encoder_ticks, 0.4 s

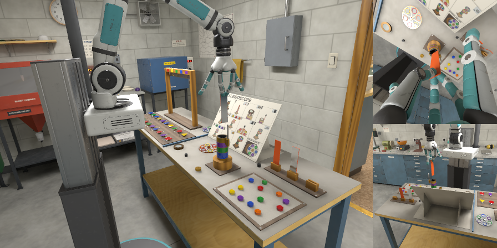R joints 3 9 114 0 57 93, 513 -27 349, 0 -1 -100, -10 -99 1, 1, tips 0 -8 147, 95 -31 143, 7 7 147, -6 6 149, -95 -31 143. Torso joints 806. Base. Camera 121 -896 535, 23 92 -32, 96 -26 -6
2087,2152,3347,2044,2694,3102,1,0,-8,147,95,-31,143,7,7,147,-6,6,149,-95,-31,143,806,0,0,2048

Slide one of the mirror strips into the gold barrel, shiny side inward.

2077,2178,3389,2047,2624,3239,0,0,0,143,99,-33,140,1,2,143,1,-1,144,-100,-33,140,807,0,0,2048
